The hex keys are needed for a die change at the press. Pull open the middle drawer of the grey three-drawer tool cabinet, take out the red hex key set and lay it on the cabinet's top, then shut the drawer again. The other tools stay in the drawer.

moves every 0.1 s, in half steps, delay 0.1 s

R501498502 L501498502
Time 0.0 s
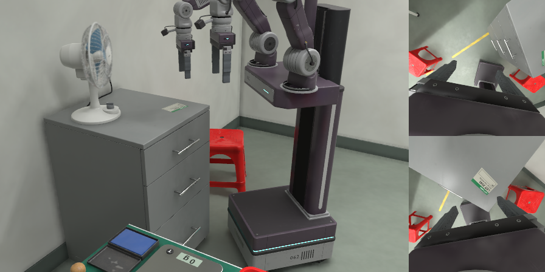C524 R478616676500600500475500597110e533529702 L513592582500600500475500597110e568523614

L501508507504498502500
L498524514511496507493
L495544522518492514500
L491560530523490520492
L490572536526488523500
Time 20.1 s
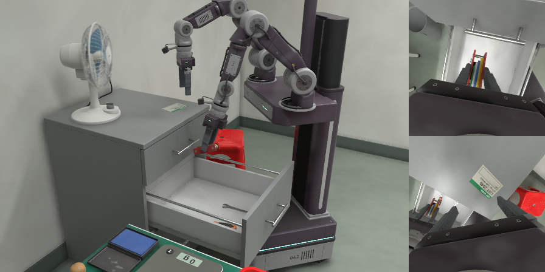C524 R478634676500600500475500597110e533547702 L500677617471596497549518585036e547552623

L483404501506494513500
L468400508508494517500
L448404518511498517500
L428420532514504514500
L411444542517508512500
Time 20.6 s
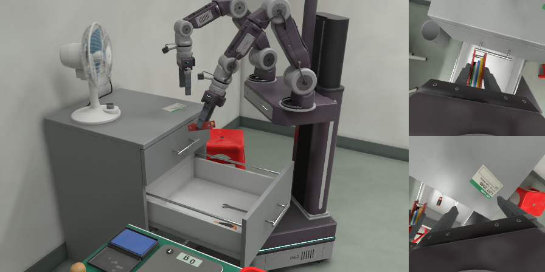C524 R478634676500600500475500597110e533547702 L496652617461592498541519589036e565541625

L402468550520510509500
L398486555520512509500
L398496558520514509500
L401502558521514511500
L399504557520514512500
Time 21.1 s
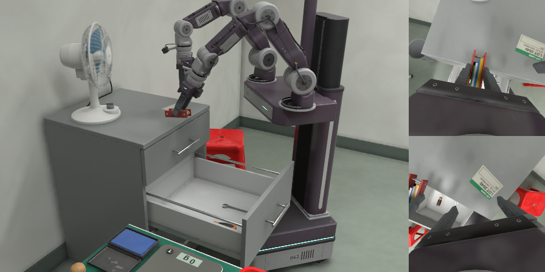C524 R478634676500600500475500597110e533547702 L469643631455587518548507587036e553547624

L412512550516512513500
L431528539510508510500
L456538528507504505500
L474538515
L488532507
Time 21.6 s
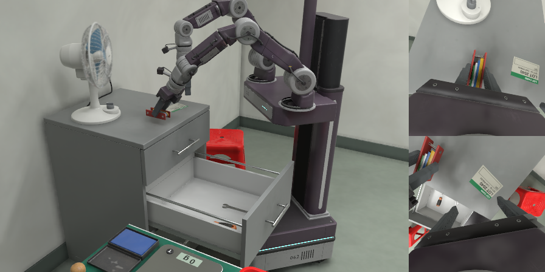C524 R478634676500600500475500597110e533547702 L449649642452581533556500583036e537561625

L498522504
L503512500
L503504500
hold
hold
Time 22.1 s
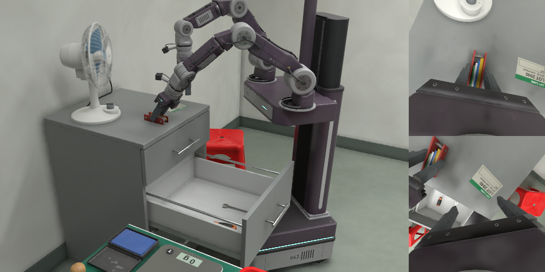C524 R478634676500600500475500597110e533547702 L448654643451581533556500583036e535564625

L503504500500500500527
L504498499
L514482492
L528462483500500500528
L553448471500496497500
L576450460501492494500
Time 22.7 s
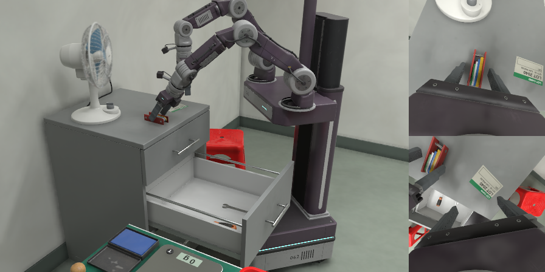C524 R478634676500600500475500597110e533547702 L449651642451581533556500583064e537561624

L592476455503488488500
L601506451505484481500
L604526451504480476497
L605534452504480476500
L606534454506482475500
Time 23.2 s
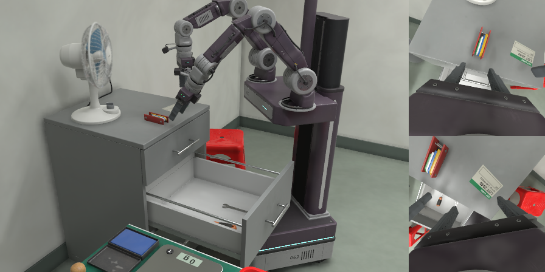C524 R478634676500600500475500597110e533547702 L473646629456585530544492589064e551549620

L609534454507482474500
L609534454510484474500
L608534456513484474500
L606532457515486478497
L606532457517486479495
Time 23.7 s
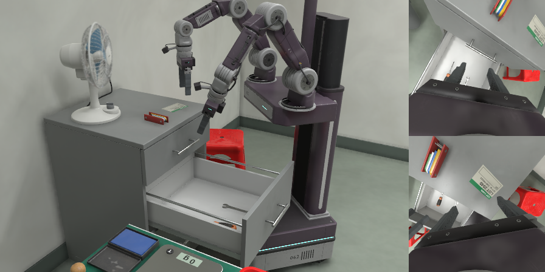C524 R478634676500600500475500597110e533547702 L500655617470590531527477594061e559546613

L606532460519486482500
L606532460522486485500
L603530459523484490500
L602530458523482494500
L600530459522480498500
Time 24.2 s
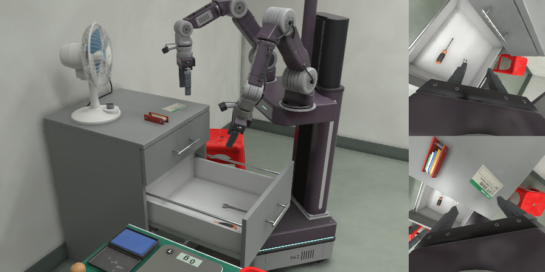C524 R478634676500600500475500597110e533547702 L526663605476587544510457590056e564549598

L599530457518476504497
L596528457513472507500
L595530455509468508500
L595530455506466508500
L592528455503464508497
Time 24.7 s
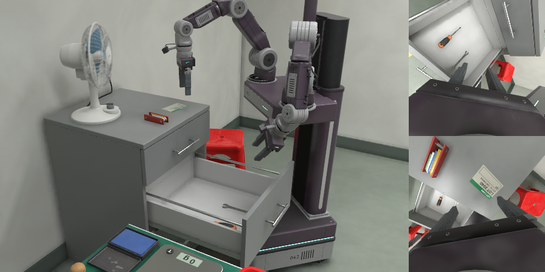C524 R478634676500600500475500597110e533547702 L551670592460577550493443582053e582557578

L589528455501462507500
L588532453498462507500
L585540456500462503500
L580554459504462499496
L568574467510464497500
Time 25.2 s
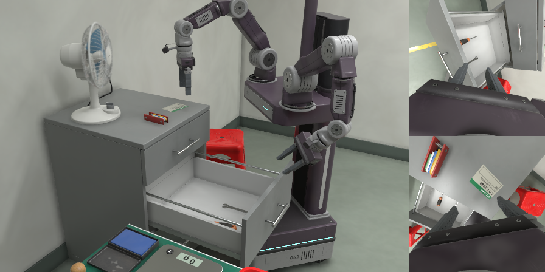C524 R478634676500600500475500597110e533547702 L573679580439572533470440575050e610568571

L551592475518468494497
L528604488523474490500
L510612500526480487497
L498614507526484487500
L490612510526484487495
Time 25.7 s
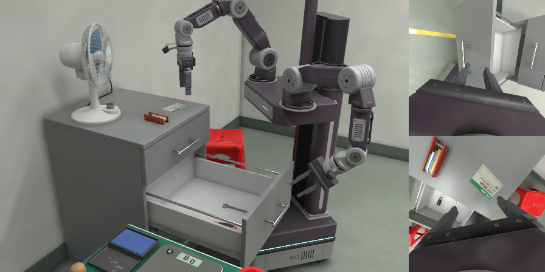C524 R478634676500600500475500597110e533547702 L584700574435570528451433556039e623592565

L480608516521488488500
L471598521517492489497
L465576523508496491500
L465554523
L469538519
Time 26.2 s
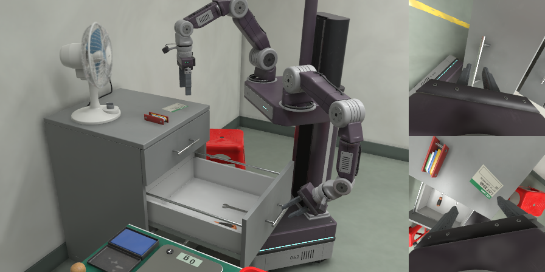C524 R478634676500600500475500597110e533547702 L579727578438570537440428536032e617618562

L476526514
L486514508
hold
hold
L500498500500500500490
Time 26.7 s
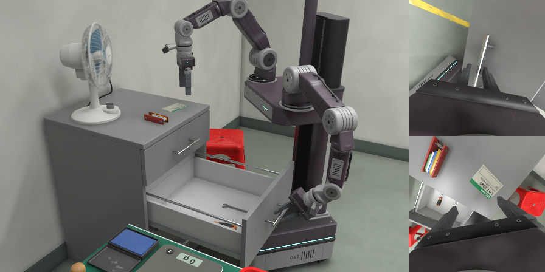C524 R478634676500600500475500597110e533547702 L573736581439571536439429536032e613624562

L500498500
hold
hold
L501498502500500500478
hold
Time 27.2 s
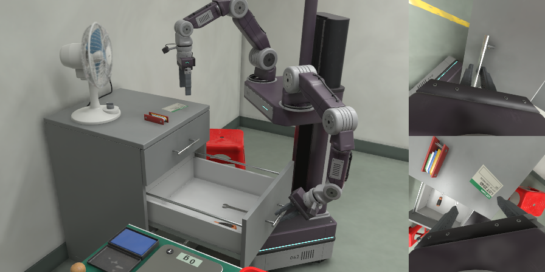C524 R478634676500600500475500597110e533547702 L573735581439571536439429536022e613624562

hold
hold
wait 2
L486502508
L466502519
L444502532
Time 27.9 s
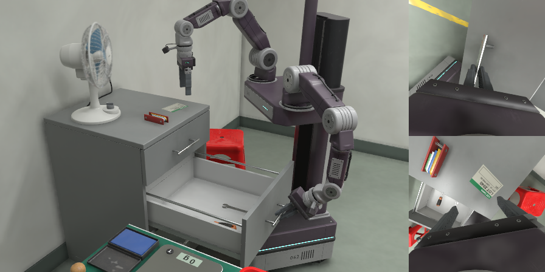C524 R478634676500600500475500597110e533547702 L572735582439570536439429536012e612623562

L431502539
L419502546
L412502550501500502500
L409502552
L410502551
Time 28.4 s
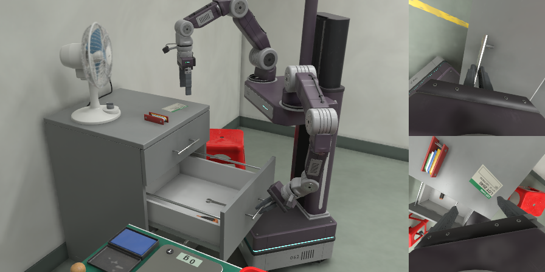C524 R478634676500600500475500597110e533547702 L552735594439571535439429536012e596624559

L410502551
L410502551
L410502551
L410502551
L410502551
